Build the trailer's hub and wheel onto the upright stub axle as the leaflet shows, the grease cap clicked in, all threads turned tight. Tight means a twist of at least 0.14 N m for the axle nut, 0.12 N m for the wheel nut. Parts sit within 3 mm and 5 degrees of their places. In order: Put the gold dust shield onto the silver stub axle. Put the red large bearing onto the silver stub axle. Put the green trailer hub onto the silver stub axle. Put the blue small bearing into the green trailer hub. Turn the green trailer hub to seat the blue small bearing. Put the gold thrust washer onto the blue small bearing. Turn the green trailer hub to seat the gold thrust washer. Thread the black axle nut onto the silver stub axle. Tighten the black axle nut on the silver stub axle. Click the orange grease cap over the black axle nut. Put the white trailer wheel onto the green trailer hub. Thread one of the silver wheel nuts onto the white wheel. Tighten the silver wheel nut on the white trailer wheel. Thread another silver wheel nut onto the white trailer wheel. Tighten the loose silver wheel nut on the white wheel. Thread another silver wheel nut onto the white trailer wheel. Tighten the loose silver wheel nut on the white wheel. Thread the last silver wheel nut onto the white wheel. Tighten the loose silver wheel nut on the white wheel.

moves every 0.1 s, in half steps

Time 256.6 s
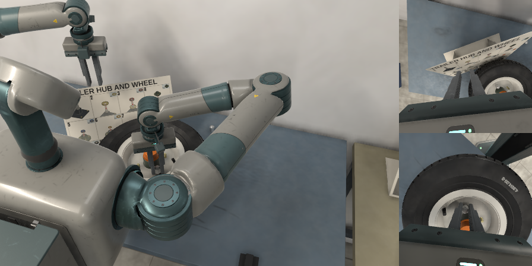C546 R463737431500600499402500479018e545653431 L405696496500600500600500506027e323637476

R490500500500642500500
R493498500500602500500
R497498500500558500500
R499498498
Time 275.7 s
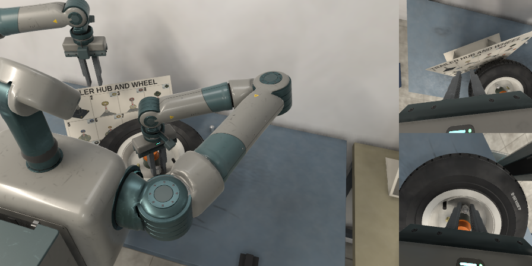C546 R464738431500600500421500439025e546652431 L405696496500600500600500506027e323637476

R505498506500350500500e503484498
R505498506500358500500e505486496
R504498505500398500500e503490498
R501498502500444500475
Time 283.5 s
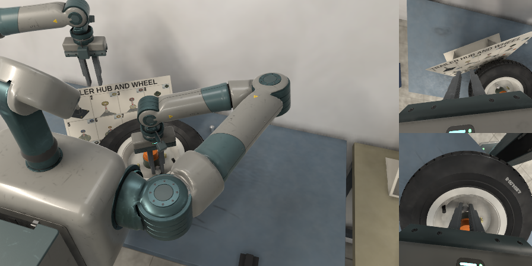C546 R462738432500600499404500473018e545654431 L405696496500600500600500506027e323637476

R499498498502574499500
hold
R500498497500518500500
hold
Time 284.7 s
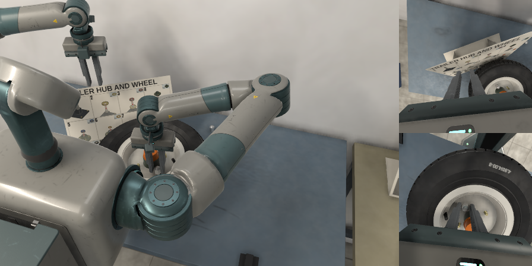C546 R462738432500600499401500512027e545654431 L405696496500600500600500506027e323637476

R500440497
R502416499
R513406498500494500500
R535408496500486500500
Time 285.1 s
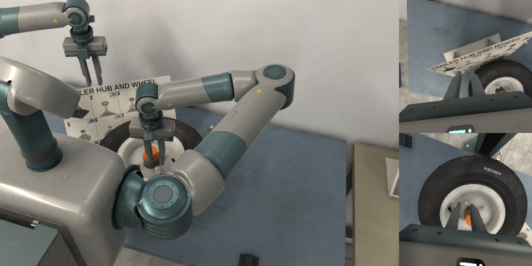C546 R463724432500600500401500511027e546646430 L405696496500600500600500506027e323637476

R564416495500476500503e561444434
R591420492500468500500
R611426485500462500500
R623432478500460500500
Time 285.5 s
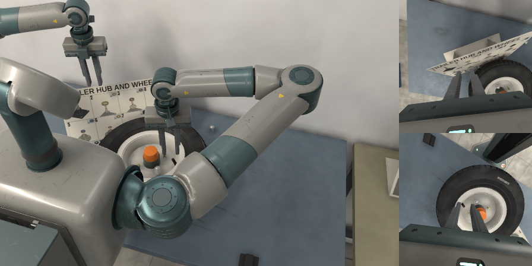C546 R477712431500600500400500493030e558638417 L405696496500600500600500506027e323637476

R629442469500458500500
R631452465500458500500e594506355
R632462456499458498500e586510348
R633470451499460498500
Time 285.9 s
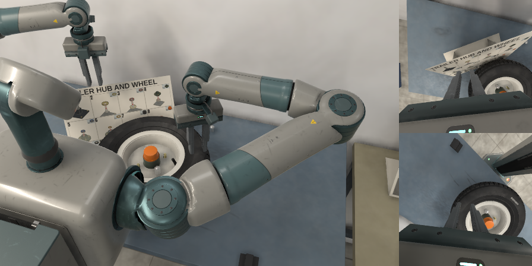C546 R499704426499600500405499470030e574638393 L405696496500600500600500506027e323637476

R630480443499460498503
R628490437499460498500
R626500431499458498500
R623510423499458498500
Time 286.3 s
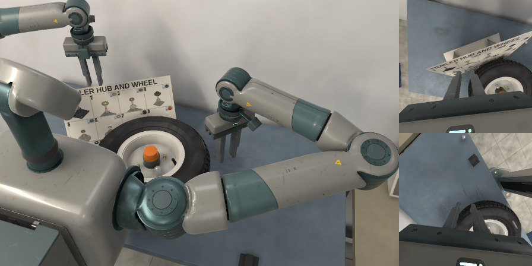C546 R517702417499600500413499451033e585644366 L405696496500600500600500506027e323637476

R616520418499460498500
R611530415500460497500
R606538411500460497503
R601546407500458497500
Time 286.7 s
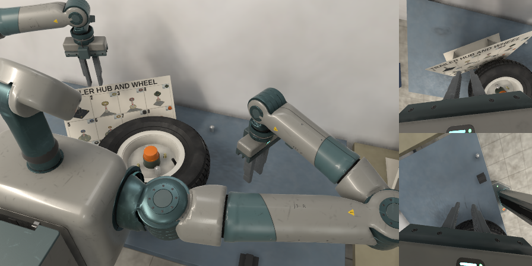C546 R538708402499600500428500431036e587653337 L405696496500600500600500506027e323637476

R593554403499458498500
R584560402499458498500
R579566401499460498500e451536352
R573572403500460497500e444536362
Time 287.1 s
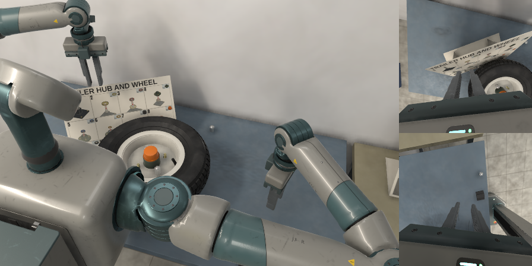C546 R553718386499600500446499416036e581660310 L405696496500600500600500506027e323637476

R567578402500460497503
R560584403500458497500
R553590403499458498500
R547596405499458498500e435512404
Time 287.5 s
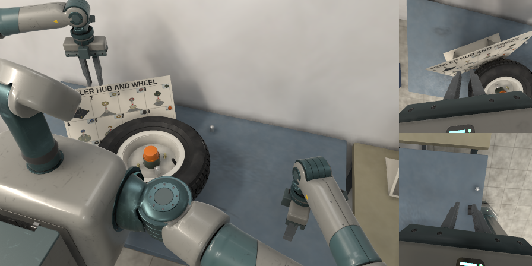C546 R563732371500600500467500406039e571664288 L405696496500600500600500506027e323637476

R540600410500460500500e438508414
R535606416502460499500e444510432
R526604431502464499500e460502453
R516596451500470497500e478504474
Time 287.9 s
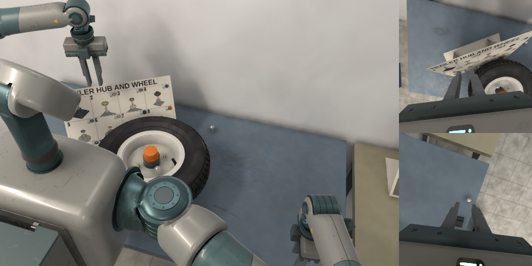C546 R568750358500600500488500401039e561665276 L405696496500600500600500506027e323637476

R507582470500478497500e495502496
R504572485e506504508
R500552493e510502513
R499532496500498500500e507506510
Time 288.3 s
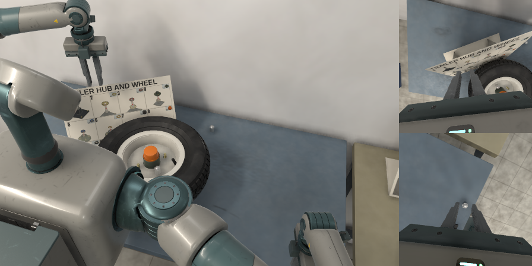C546 R569760356500600500496500400039e561666275 L405696496500600500600500506027e323637476

hold
hold
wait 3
R497496500
R496496501
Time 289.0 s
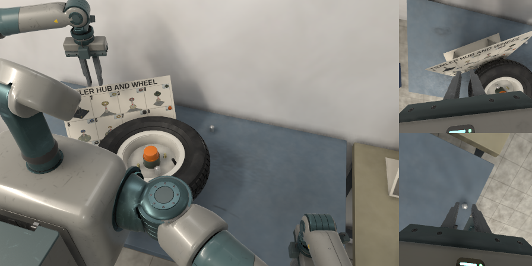C546 R569762355500600500496500400039e561666276 L405696496500600500600500506027e323637476

hold
hold
hold
R497506502500478500500
R497516502500456500500
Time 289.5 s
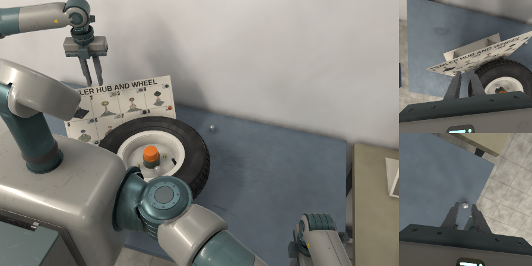C546 R569762356500600500498500400039e561666276 L405696496500600500600500506027e323637476

R495528504500444500500e517494520
R497534502500448500500e517496520
R497536502500466500500
R498534501
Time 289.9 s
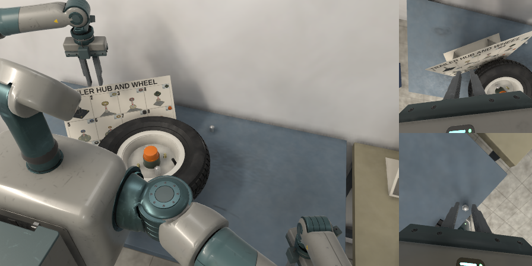C546 R569767357500600500526500403039e564665279 L405696496500600500600500506027e323637476

R498524497
R499512498502498499500
hold
hold
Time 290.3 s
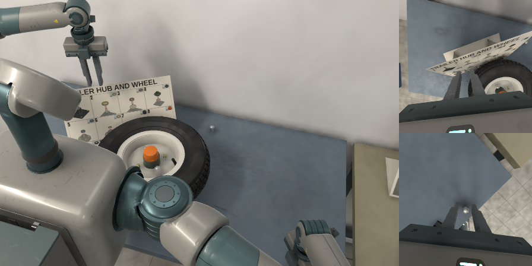C546 R569771357500600500529500404039e565665280 L405696496500600500600500506027e323637476

hold
R497498500500500500461
hold
hold
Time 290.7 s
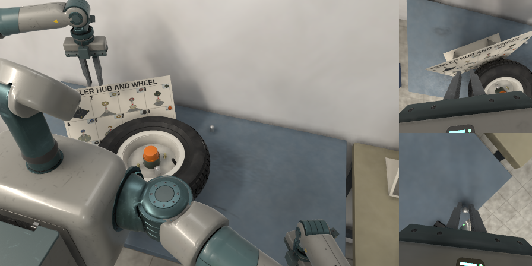C546 R569771357500600500529500404024e565665281 L405696496500600500600500506027e323637476

hold
R499494498
R499476498
R498452501500498500500
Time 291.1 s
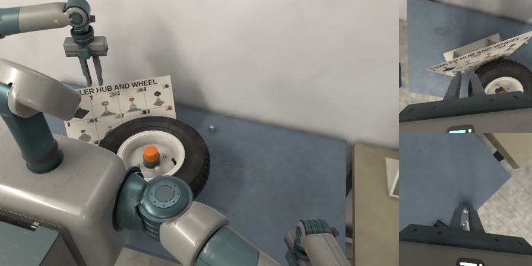C546 R569770357500600500529500404018e565665280 L405696496500600500600500506027e323637476

R494418512500492500500e489494486
R492392526499484498500e498492497
R485378546499480498500e512492513
R479378566500476500500e530496540
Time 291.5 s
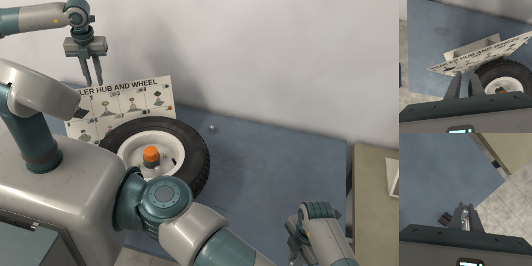C546 R568753361501600500536500407018e564663279 L405696496500600500600500506027e323637476

R471386584500476500500
R465394594500476500500
R457402602500476500500
R450410607498474501500
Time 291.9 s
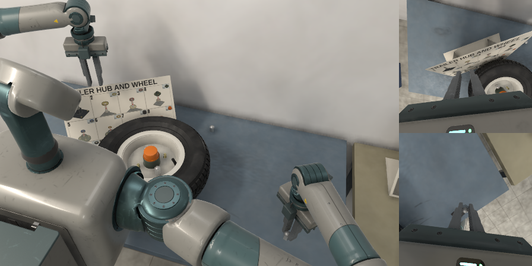C546 R562736377501600500549500413018e572662290 L405696496499600500600501506027e323637476

R443416610498474501500
R437422612500474500500
R430430610500476500500
R424436609500476500500
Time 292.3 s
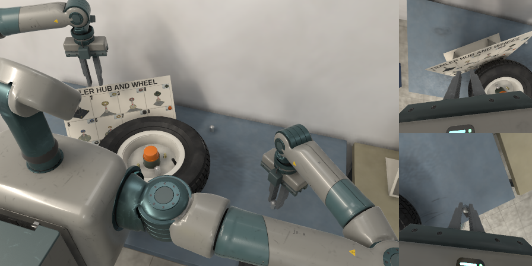C546 R554725393501600500559499420018e582660313 L405696496499600500600501506027e323637476

R419442608501476502500
R411446609501476502500
R406452605501476502500e511460674
R399456603500476500500
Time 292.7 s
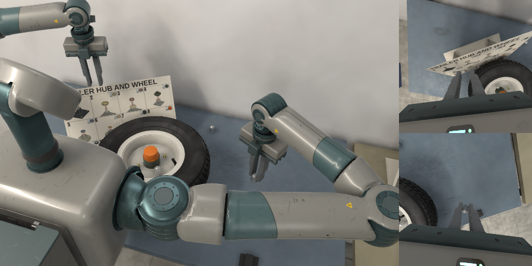C546 R539715413500600500571500430018e587655341 L405696496499600500600501506027e323637476

R396462598500476500500
R391468594501476502500
R384474589503474500500
R381478584501474502500e455468664
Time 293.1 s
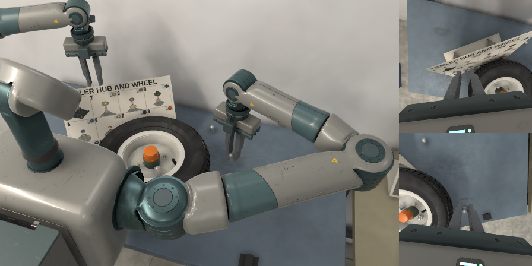C546 R521710429501600500580499440018e585648369 L405696496499600500600500506027e323637476

R377484579501474502500e443468660
R374490575501476502500
R369496568501476502500
R367502562501476502500
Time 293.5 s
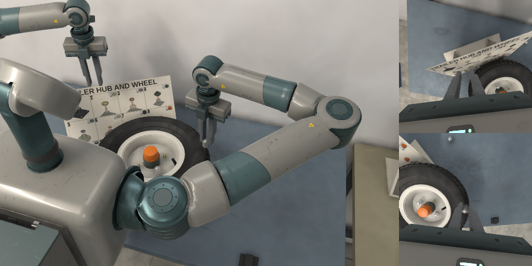C546 R501709441500600500588499452018e575644395 L405696496500600500600500506027e323637476

R365508556501476502500e409494638
R363516550503476500500e401496631
R366526541503476500500
R374536532501478502500
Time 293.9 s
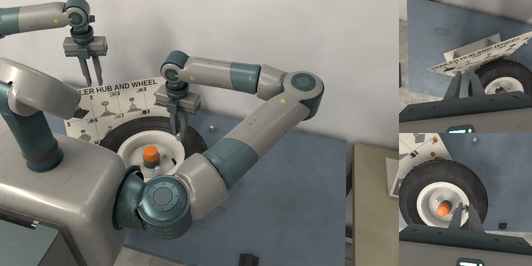C546 R479712450501600500593499464018e559642417 L405696496500600500600500506027e323637476

R400542520501482502500
R433542510501486502500
R467530502
hold
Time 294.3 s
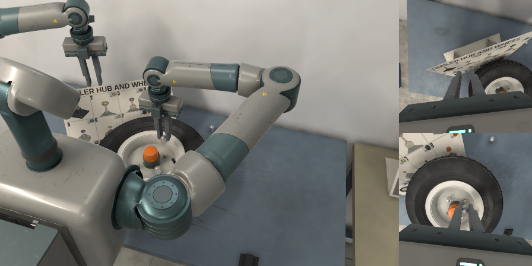C546 R468719452501600500596500471018e549647428 L405697496500600500600500506027e323637476

hold
R500500497
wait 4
R502498496
hold
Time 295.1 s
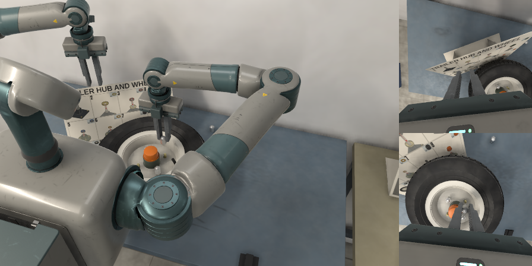C546 R468719452500600500596500472018e549647428 L405696496500600500600500506027e323637476

R502498496
hold
hold
R500510497
R500522497
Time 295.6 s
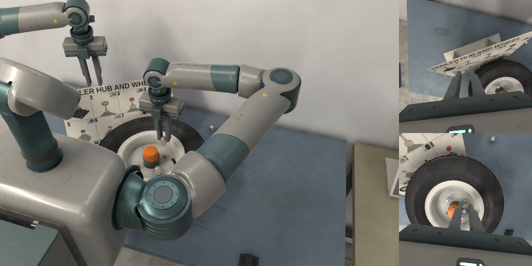C546 R468720452500600500596500471018e549647428 L405696496500600500600500506027e323637476

R500540497
R500550497
R500558497e498534504
R500560497
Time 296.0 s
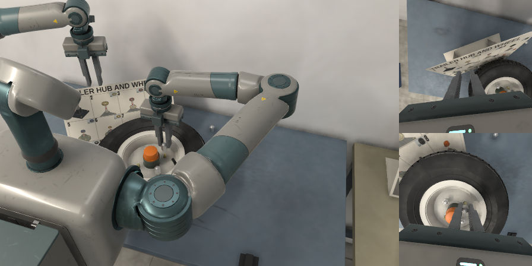C546 R468728452500600500596500471018e549652428 L405696496500600500600500506027e323637476

R500550497
R500540497
R500530497
R500524497
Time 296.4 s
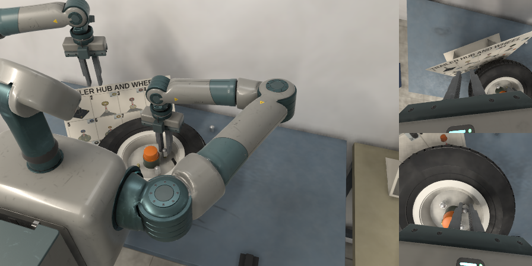C546 R468735452500600500596500471018e549657429 L405696496500600500600500506027e323637476

R500516497
hold
hold
hold
R502500496500540500500
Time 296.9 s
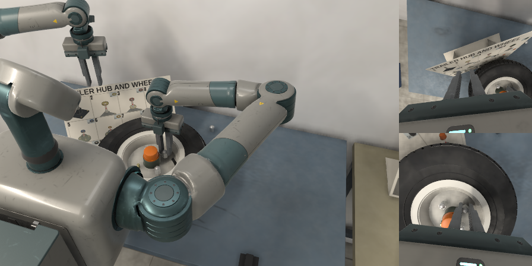C546 R468736452500600500596500472018e549658429 L405696496500600500600500506027e323637476

R506500495500582500500
R507500492500616500500
R507500492500626500500
R506500491500630500500e508508494
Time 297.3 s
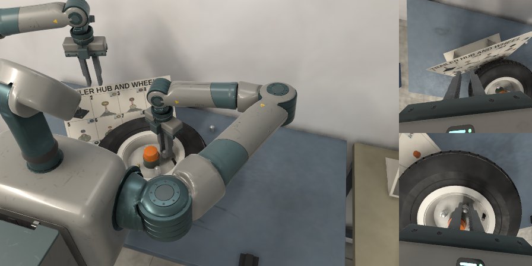C546 R469736451500600500569500428018e549660428 L405696496500600500600500506027e323637476

R504500489500630500500e506504495
R503500488500632500500
R502500489500630500500
R500500487500630500500
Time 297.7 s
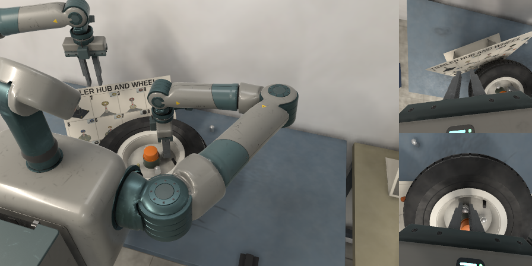C546 R469736450500600500503500400018e550660427 L405696496500600500600500506027e323637476

R499500488500624500500
R498500491500590500500
R500500493500550500510
R499500496500518500507
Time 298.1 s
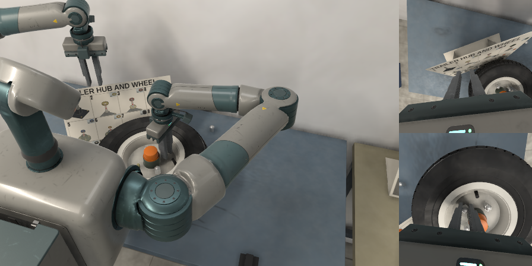C546 R469736449500600500449500414018e550662427 L405696496500600500600500506027e323637476

hold
hold
hold
hold
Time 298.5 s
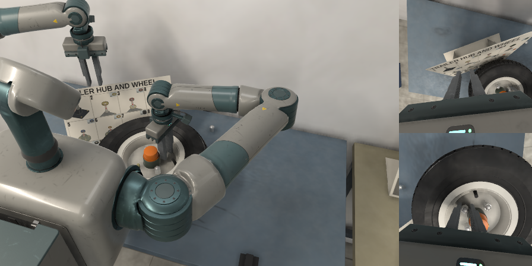C546 R469737449500600500447500415025e550663427 L405696496500600500600500506027e323637476

R502498499500492500500
R503498500500454500500e500492500
R504498505500408500500
R502498506500374500500
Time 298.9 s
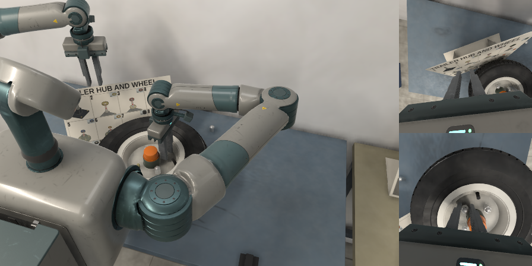C546 R469737449500600500458500409025e550662427 L405696496500600500600500506027e323637476

R500498507500358500500e495490504
R499498508500354500500
R497498510500352500500
R495498506500350500500e495488506
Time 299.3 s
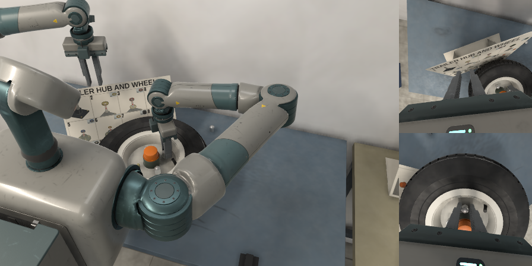C546 R469737451501600500544500410025e550660428 L405696496500600500600500506027e323637476

R494498505500350500500e495488506
R492498503500352500500e493490508
R491498502500360500500e490494507
R493498500500398500500e492498506
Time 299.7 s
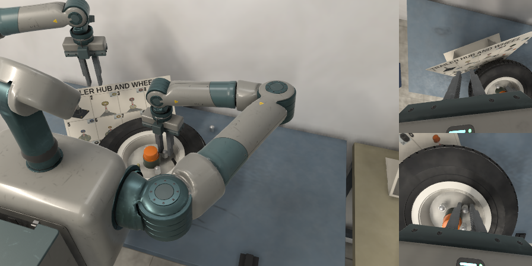C546 R468737452500600500593500463025e548658429 L405696496500600500600500506027e323637476

R496498498500442500475
R499498498
hold
hold
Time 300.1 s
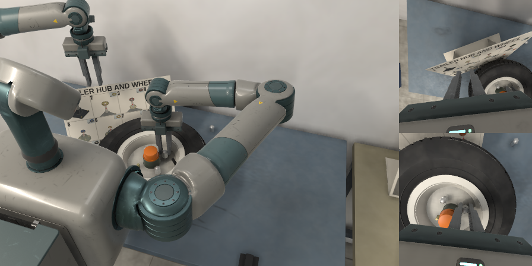C546 R467737452500600500600500497018e548658429 L405696496500600500600500506027e323637476

R500498497500508500500
R503498498500548500500
R506498495500592500500
R508498494500626500500e511504494
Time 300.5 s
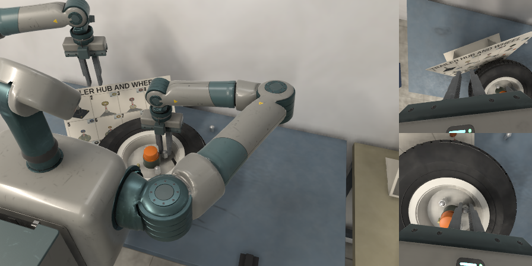C546 R468737452500600500599500485018e548659429 L405696496500600500600500506027e323637476

R510498493500642500500
R507498490500646500500
R506498488500648500500
R505498486500648500500
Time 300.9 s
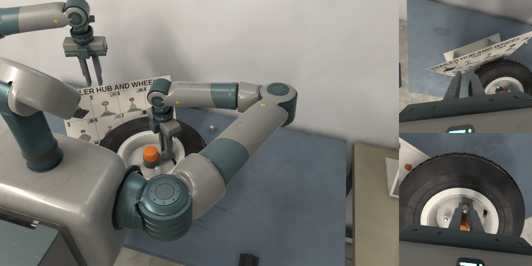C546 R469737451500600500551500414018e550660428 L405696496500600500600500506027e323637476

R502498486500650500500e506508495
R500498487500650500500
R498498487500642500500
R497498490500602500500
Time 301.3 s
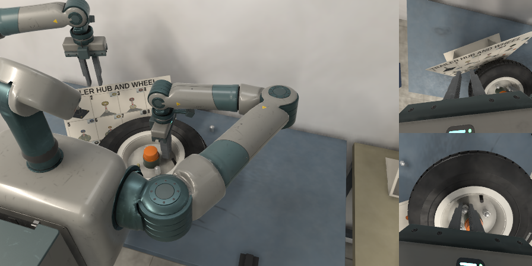C546 R469737449500600500470500405018e550661427 L405696496500600500600500506027e323637476

R500498493500556500500
hold
hold
hold
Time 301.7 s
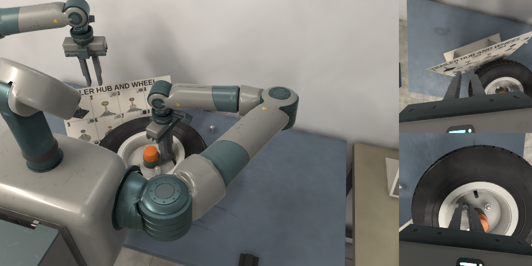C546 R469737449500600500448500415018e551662427 L405696496500600500600500506027e323637476

hold
R500498497500500500510
R500498497500500500507
hold
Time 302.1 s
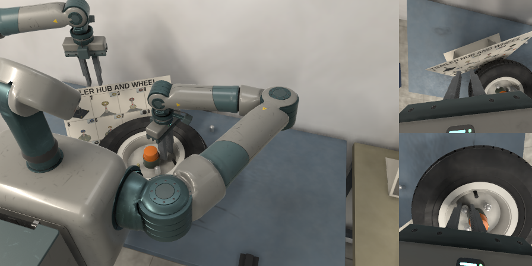C546 R469737449500600500448500415025e551662427 L405696496500600500600500506027e323637476

hold
R500498500500476500500
R502498503500430500500
R502498506500388500500e497492502
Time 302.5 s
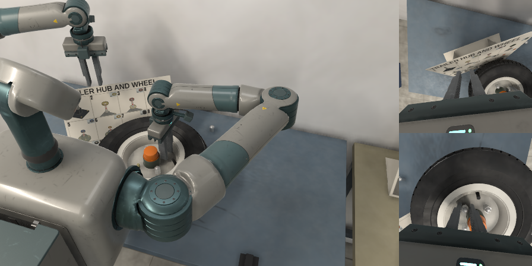C546 R469737449500600500466500406025e551662427 L405696496500600500600500506027e323637476

R502498506500364500500
R500498507500356500500
R498500507500352500500e498488504
R496498508500352500500
